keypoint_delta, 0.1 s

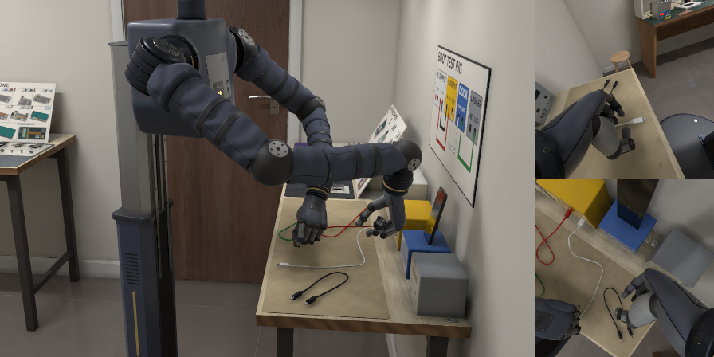R 241 533 1285, -70 66 27, 70 71 8, 10, tips 15 29 124, 15 65 125, 6 44 74, -10 40 66, -21 39 60. L 75 629 1397, -36 93 -1, -2 0 100, 11, tips 17 -28 106, 17 -66 108, 7 -43 74, -10 -40 66, -21 -39 60. Base. Camera 685, 0 30 95, 100 -1 0

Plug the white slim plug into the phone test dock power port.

R500500500497497500503503500t500500500i500500500m500500500r500500500l500500499 L488518487506500509497500518t500501500i500500500m500500500r500500499l501500499 B500500500
